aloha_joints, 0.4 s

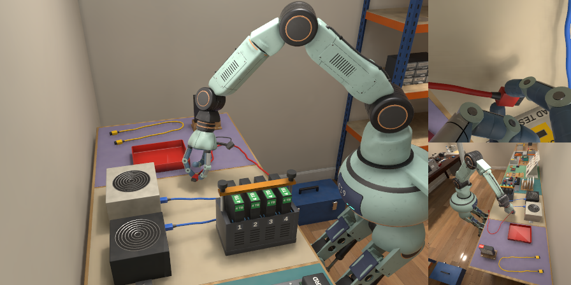R joints 21 35 97 40 38 -100, 530 -124 51, 25 27 -93, 63 68 37, 25, tips 0 28 102, 17 5 144, -14 5 144. Torso joints 239. Base. Camera 688 898 757, -18 -85 -49, -98 22 -2
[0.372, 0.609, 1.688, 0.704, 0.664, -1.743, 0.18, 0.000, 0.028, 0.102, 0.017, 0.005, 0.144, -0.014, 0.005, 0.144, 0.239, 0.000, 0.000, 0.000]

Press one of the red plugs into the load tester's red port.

[0.304, 0.597, 1.690, 0.657, 0.473, -1.229, 0.07, 0.000, 0.029, 0.102, 0.007, 0.003, 0.140, -0.006, 0.006, 0.141, 0.239, 0.000, 0.000, 0.000]
